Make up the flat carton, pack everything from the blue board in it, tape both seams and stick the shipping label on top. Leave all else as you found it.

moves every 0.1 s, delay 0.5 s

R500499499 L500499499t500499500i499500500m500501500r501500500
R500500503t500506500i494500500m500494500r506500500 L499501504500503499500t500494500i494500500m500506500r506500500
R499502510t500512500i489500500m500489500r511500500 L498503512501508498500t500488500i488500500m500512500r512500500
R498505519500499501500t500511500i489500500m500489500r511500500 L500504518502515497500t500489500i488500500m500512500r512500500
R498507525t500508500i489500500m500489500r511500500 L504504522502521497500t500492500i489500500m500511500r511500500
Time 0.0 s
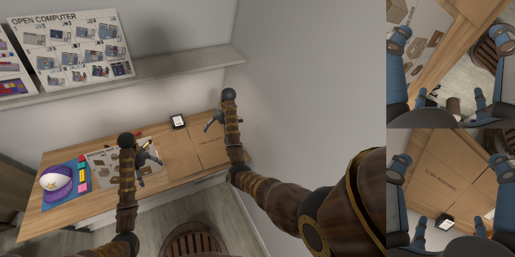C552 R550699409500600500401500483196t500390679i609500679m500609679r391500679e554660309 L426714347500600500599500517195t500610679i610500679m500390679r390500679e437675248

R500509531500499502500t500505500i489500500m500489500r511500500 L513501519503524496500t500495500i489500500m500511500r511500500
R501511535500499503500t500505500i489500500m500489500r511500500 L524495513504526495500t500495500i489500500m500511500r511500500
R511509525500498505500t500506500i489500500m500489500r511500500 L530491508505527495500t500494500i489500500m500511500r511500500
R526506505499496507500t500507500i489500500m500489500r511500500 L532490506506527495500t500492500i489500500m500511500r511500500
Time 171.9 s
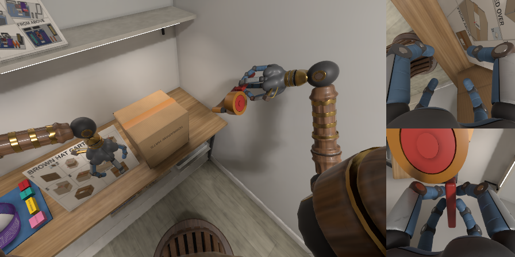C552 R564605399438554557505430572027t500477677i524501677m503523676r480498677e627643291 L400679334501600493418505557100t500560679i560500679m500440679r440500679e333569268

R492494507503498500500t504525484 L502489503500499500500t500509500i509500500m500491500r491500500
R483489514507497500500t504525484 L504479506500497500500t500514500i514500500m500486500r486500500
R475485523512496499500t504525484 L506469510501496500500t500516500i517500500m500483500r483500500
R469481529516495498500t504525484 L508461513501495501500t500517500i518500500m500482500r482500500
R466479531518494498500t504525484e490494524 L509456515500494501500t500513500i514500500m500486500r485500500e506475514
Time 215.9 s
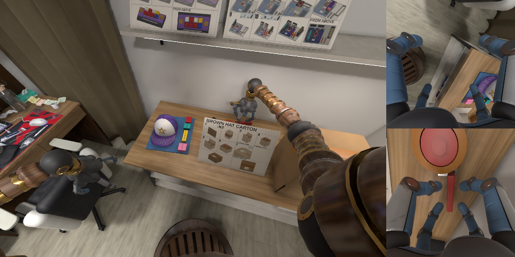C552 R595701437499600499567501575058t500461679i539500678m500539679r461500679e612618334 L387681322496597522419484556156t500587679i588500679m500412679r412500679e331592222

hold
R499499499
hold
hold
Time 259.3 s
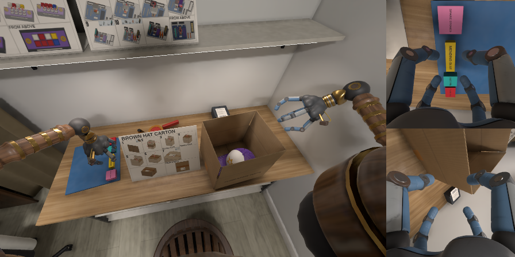C552 R622646383430571511462450578099t500440679i559500679m500559679r440500679e661605271 L372704360500600499452499412073t500546679i546500679m500454679r454500679e337589271

L500510499
hold
hold
L499499498
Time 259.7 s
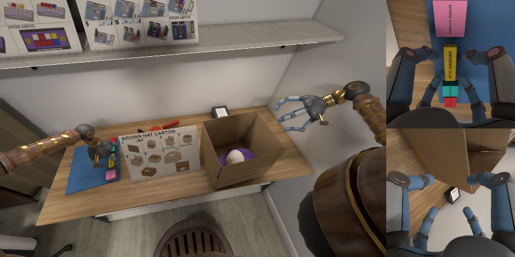C552 R622646383430571511462450578099t500440679i559500679m500559679r440500679e661605271 L372714360500600499452499412073t500546679i546500679m500454679r454500679e339595273

Lt500497500i497500500m500503500r503500500
Lt500492500i491500500m500509500r508500500
Lt500488500i488500500m500512500r512500500
Lt500488500i487500500m500512500r512500500
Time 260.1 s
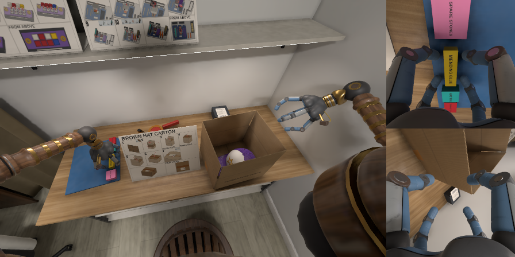C552 R622646383430571511462450578099t500440679i559500679m500559679r440500679e661605271 L372718360500600500452500412073t500546679i546500679m500454679r454500679e341599273

Lt500488500i487500500m500513500r512500500
Lt500488500i487500500m500513500r512500500
Lt500499499i497500499m500506499r506500499
Lt500496496i493501495m499506495r506499496
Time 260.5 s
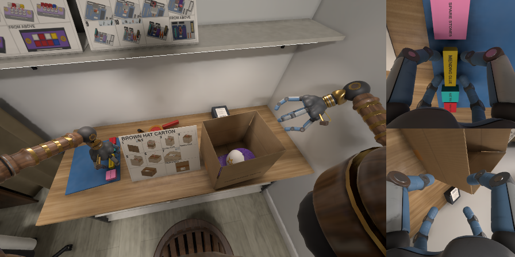C552 R622646383430571511462450578099t500440679i559500679m500559679r440500679e661605271 L372718360500600500452500412062t500541679i541500679m500459679r458500679e341599273

Lt500492494i487501492m499512492r510499493
Lt500489495i484501492m498514492r513498493
Li485502493
Li486505494m497511495
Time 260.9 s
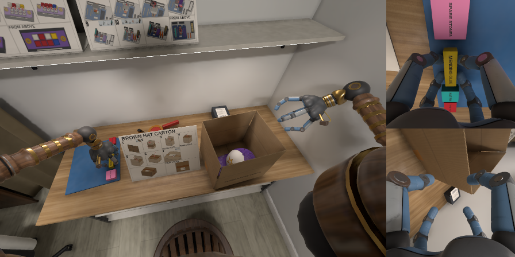C552 R622646383430571511462450578099t500440679i559500679m500559679r440500679e661605271 L372718360500600500452500412040t500530681i531499681m501470681r470501681e341598273

Lt500493497r510495496
Li487507494
hold
Lt500492496i486508493m496509496r509495495
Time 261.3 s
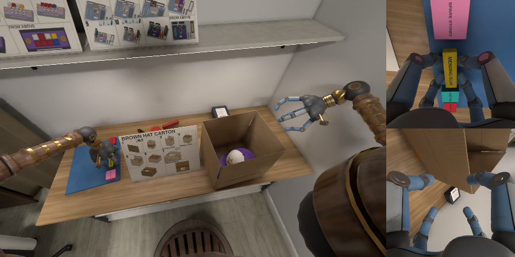C552 R622646383430571511462450578099t500440679i559500679m500559679r440500679e661605271 L372718360500600500452500412036t500528678i529497678m502473677r472502677e341599273

hold
hold
Li487509493r508495496
hold
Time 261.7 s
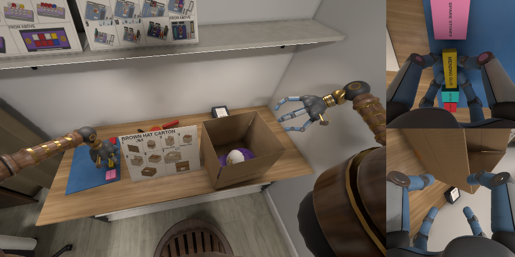C552 R622646383430571511462450578099t500440679i559500679m500559679r440500679e661605271 L372718360500600500452500412035t500528678i528497678m502474677r473502677e341599273

Li486510494r508495497
hold
L499497499
L499487499e497489501
